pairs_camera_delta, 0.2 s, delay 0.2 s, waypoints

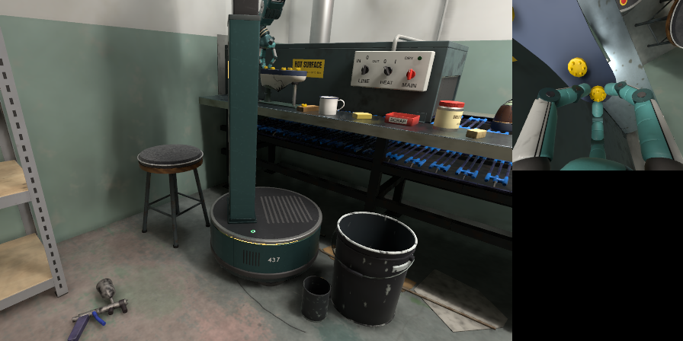R 53 -592 1639, -3 93 36, -96 -12 25, 26, tips 0 -21 151, 18 11 152, -18 10 152. Base. Camera 910, 3 -93 -35

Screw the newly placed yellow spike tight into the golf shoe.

position x=+0 y=+0 z=+0 rotation rx=+0.0 ry=-0.9 rz=-0.3 grip=+3 thumb thumb_x=+0 thumb_y=-2 thumb_z=+0 index index_x=+1 index_y=+0 index_z=+0 middle middle_x=-1 middle_y=+1 middle_z=+0 | base forward=+0 left=+0 turn_left=+0.0
